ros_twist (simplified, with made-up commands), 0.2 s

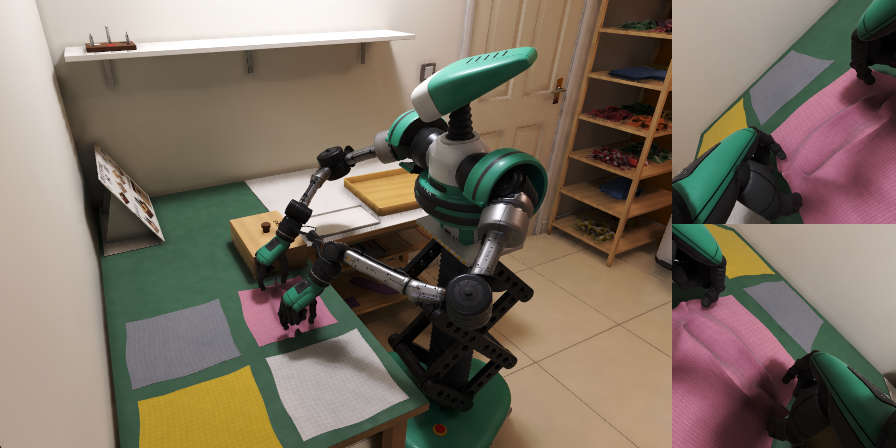R 555 -109 26, 0 0 -100, 97 23 0, 33, tips 15 14 124, 15 79 125, 6 44 74, -10 40 66, -21 39 60. L 540 86 27, -1 1 -100, -100 2 1, 33, tips 15 -14 125, 15 -80 126, 7 -44 74, -10 -40 66, -21 -39 60. Base. Camera 801 1001 815, -33 -82 -47, -93 37 0

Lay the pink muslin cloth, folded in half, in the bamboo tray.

right_twist: {linear: {x: -0.002, y: -0.006, z: -0.006}, angular: {x: 0.00, y: 0.00, z: 0.00}}
right_gripper: {position: 0.030}
right_thumb: {thumb_x: 0.000, thumb_y: -0.008, thumb_z: 0.000}
right_index: {index_x: 0.000, index_y: 0.005, index_z: 0.000}
right_middle: {middle_x: 0.000, middle_y: -0.006, middle_z: 0.001}
right_ring: {ring_x: 0.000, ring_y: 0.000, ring_z: 0.000}
right_little: {little_x: -0.001, little_y: 0.000, little_z: -0.005}
left_twist: {linear: {x: 0.008, y: -0.005, z: -0.005}, angular: {x: 0.00, y: 0.00, z: -0.04}}
left_gripper: {position: 0.029}
left_thumb: {thumb_x: 0.000, thumb_y: 0.000, thumb_z: 0.000}
left_index: {index_x: 0.000, index_y: 0.000, index_z: 0.000}
left_middle: {middle_x: 0.000, middle_y: 0.000, middle_z: 0.000}
left_ring: {ring_x: 0.000, ring_y: 0.000, ring_z: 0.000}
left_little: {little_x: 0.000, little_y: 0.000, little_z: 0.000}
cmd_vel: {linear: {x: 0.000, y: 0.000}, angular: {z: 0.00}}
